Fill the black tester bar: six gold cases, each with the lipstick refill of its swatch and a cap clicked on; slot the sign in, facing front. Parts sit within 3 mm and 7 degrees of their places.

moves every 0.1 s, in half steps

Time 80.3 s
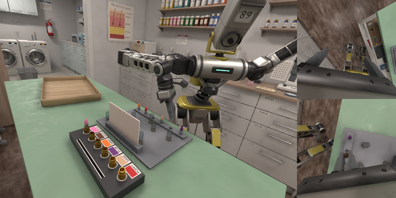C522 R534576400532594487463499407013e472527463 L661526394500600500400500495110e707477449

R463402484500502500500
R443418476500504500500
R426436469500504500500
R411462464503506499500
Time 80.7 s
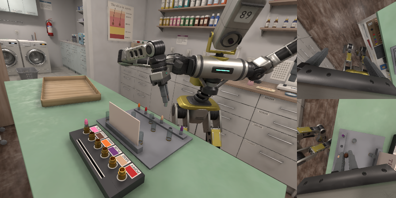C522 R523558395531594486461499408013e472527463 L661526394500600500400500495110e707477449

R403482460502506501500
R398496458499506502500
R398500458499506502500
R397502460500508500500
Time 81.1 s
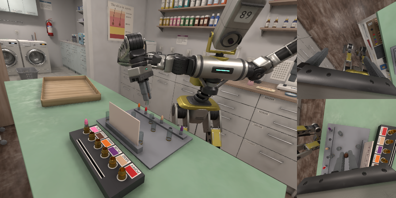C522 R502556386531594485457500410013e472526462 L661526394500600500400500495110e707477449

R396502457499508502500
R396502457499506502500
R398502458499506502500
R398504458501508503500
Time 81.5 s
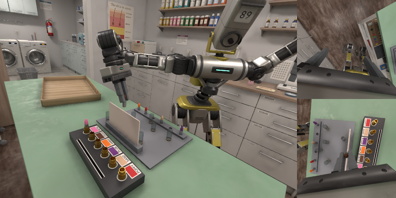C522 R483555378531594484453500412013e472527454 L661526394500600500400500495110e707477449

R398510458501508503500
R403522460499506502500
R413532463499506502500
R437546473
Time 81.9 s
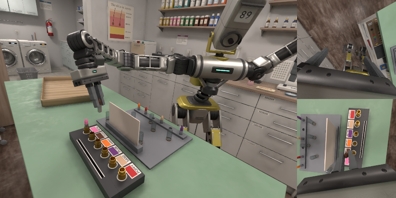C522 R460559369531594482449501414013e475529440 L661526394500600500400500495110e707477449

R462554483
R481546493
R494530499
R500516500
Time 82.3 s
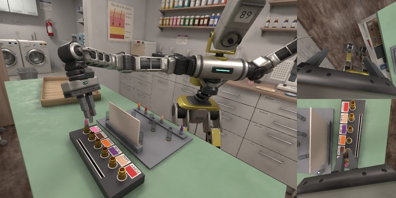C522 R455568367530594482448500415013e475531437 L661526394500600500400500495110e707477449

R500510500
hold
hold
hold
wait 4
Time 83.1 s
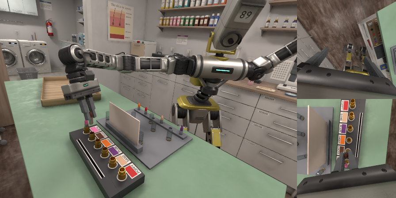C522 R455569367529594482448500415013e475531437 L661526394500600500400500495110e707477449

R500526500
R500548500
R497552501
R500538500
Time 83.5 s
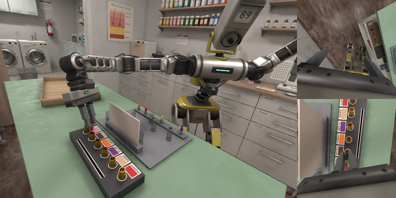C522 R455577367529594482448500415013e475533438 L661526394500600500400500495110e707477449

R500528500
R500522500
R500518500
R500514500
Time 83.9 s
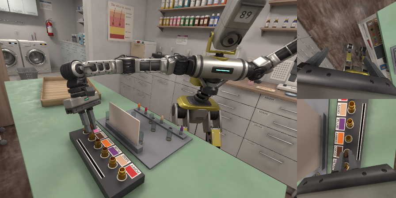C522 R455582367529594482448500415013e475534439 L661526394500600500400500495110e707477449

hold
hold
hold
R500500500500500500514
hold
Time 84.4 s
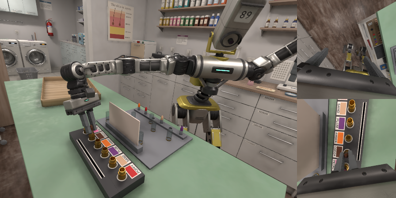C522 R455583367529594482448500415013e475534439 L661526394500600500400500495110e707477449

hold
hold
R500488500
R500466500
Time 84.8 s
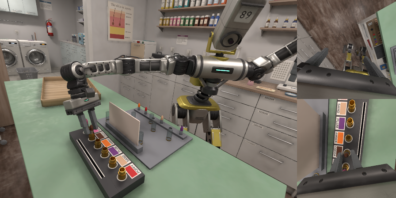C522 R455582367529594482448500415027e475534439 L661526394500600500400500495110e707477449

R504438506
R510416516500496500500
R518410531500492500500
R528418552501486498500
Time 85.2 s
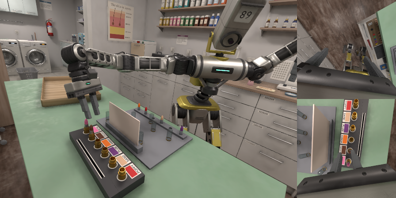C522 R457566370530594483450500413027e474530442 L661526394500600500400500495110e707477449

R538438571499482497500
R546462586499478497500
R552482593500474496500e492486597
R553494596500474496500e499494596
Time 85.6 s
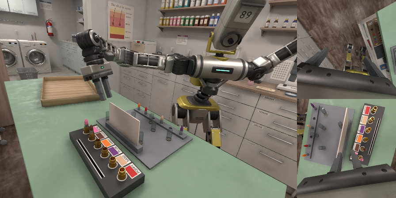C522 R466557387533593487464499407027e472526459 L661526394500600500400500495110e707477449

R554500597498474495500e507492593
R554500597500474496500e512494591
R554500597500474496500
R554502597501474494500e525486584
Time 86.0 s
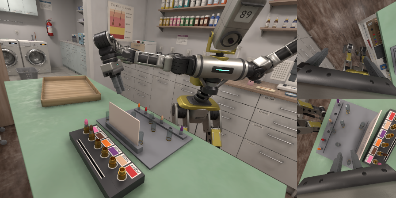C522 R477557408537593492482499402027e474525479 L661526394500600500400500495110e707476449

R552504598501474494500e534470589
R553502596500474496500e542460586
R552510593500474496500e550454583
R550526592502474496500
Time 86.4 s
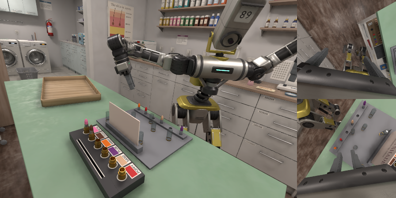C522 R488558428540592500501499400027e483518498 L661526394500600500400500495110e707477449

R543548580502478496500
R534570562500484496500
R524580541500488496500
R513578522501494498500
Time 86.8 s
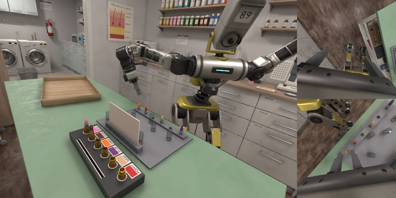C522 R495569441542591505512499401027e490519509 L661526394500600500400500495110e707477449

R504562509
R501538503
R499520502
R498512499
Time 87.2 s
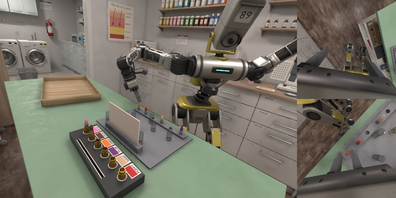C522 R496580443542591506514500401027e490520509 L661526394500600500400500495110e707477449

hold
R500502500
hold
hold
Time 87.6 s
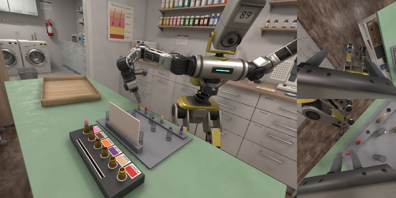C522 R496581443542591506514500401027e490520509 L661526394500600500400500495110e707477449

hold
R501520498
R501540498
R501542498e494510495
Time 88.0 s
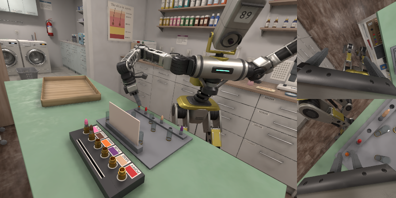C522 R496586443542591506514500401027e490521508 L661526394500600500400500495110e707477449

R500534500e496512498
R500522500
R500512500
hold
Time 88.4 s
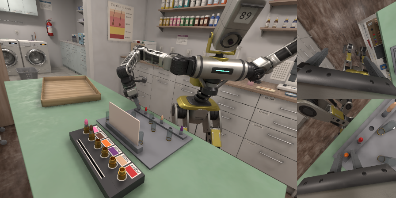C522 R496591443542591506514500401027e489522508 L661526394500600500400500495110e707477449

hold
R500500500500500500473
hold
hold
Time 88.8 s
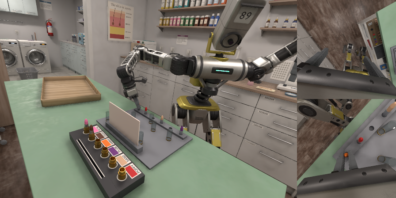C522 R496591443542591506514500401013e489522508 L661526394500600500400500495110e707477449

hold
R500496500
R500474500
R499448497
R498420495
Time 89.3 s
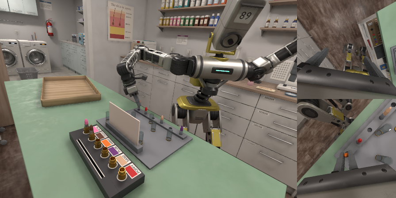C522 R496587443542591506514500401013e490521508 L661526394500600500400500495110e707477449

R495402488500504500500e502490501
R490396475501508498500
R486402457501512498500
R477420435501518498500
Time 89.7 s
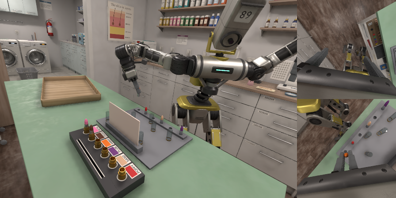C522 R494564437542591504509500400013e488518505 L661526394500600500400500495110e707477449

R471438416500524500500
R464464403500528500500
R459484394498532499500
R459498390498532499500
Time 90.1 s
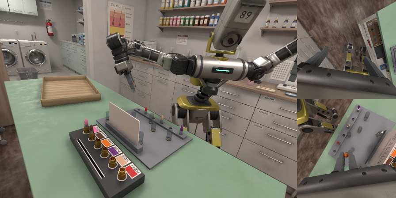C522 R487555418542591496489500401013e479516490 L661526394500600500400500495110e707477449

R459500390500532500500
R459502390499532502500
R456502391499532502500
R456502391499532502500
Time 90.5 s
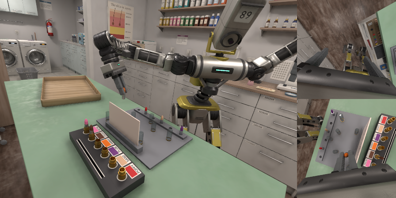C522 R478555395540591487467500405013e473520471 L661526394500600500400500495110e707477449

R456502391499534502500
R456504391499534502500
R456508393499532502500
R460520397499530502500
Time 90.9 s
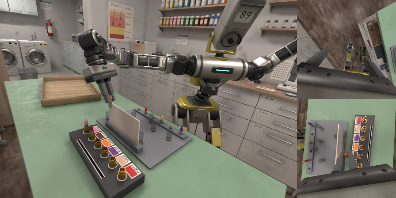C522 R469556372536590477446500416013e473529449 L661526394500600500400500495110e707477449

R464532408499528502500e517522412
R473546433499520502500
R482554460499512502500
R489546481
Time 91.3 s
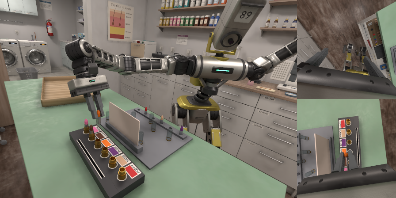C522 R465563358533590473435501424013e476533436 L661526394500600500400500495110e707477449

R495530493
R500516500
R500510500
R500504500500502500500
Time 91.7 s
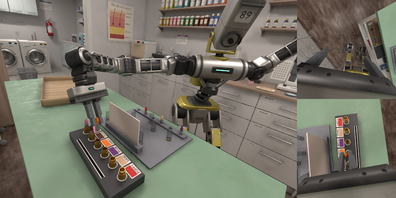C522 R464569357532591472434500425013e476534436 L661526394500600500400500495110e707477449

R500502500
hold
hold
R500524500
